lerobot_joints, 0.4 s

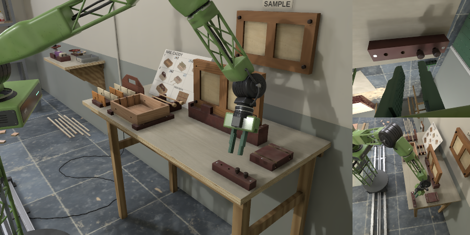R joints 14 63 83 -32 53 -30, 884 -317 82, -32 -35 -88, 65 -76 7, 24. Torso joints 816. Base. Camera 512 -1160 609, 18 90 -39, 98 -21 -3
{"j1.pos": 14.4, "j2.pos": 62.7, "j3.pos": 83.4, "j4.pos": -32.0, "j5.pos": 52.5, "j6.pos": -30.3, "grip.pos": 23, "t1.pos": 815.6, "forward.pos": 0.0, "left.pos": 0.0, "turn_left.pos": 0.0}

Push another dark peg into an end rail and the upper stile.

{"j1.pos": 15.8, "j2.pos": 66.3, "j3.pos": 77.4, "j4.pos": -32.7, "j5.pos": 61.5, "j6.pos": -34.2, "grip.pos": 23, "t1.pos": 815.8, "forward.pos": 0.0, "left.pos": 0.0, "turn_left.pos": 0.0}
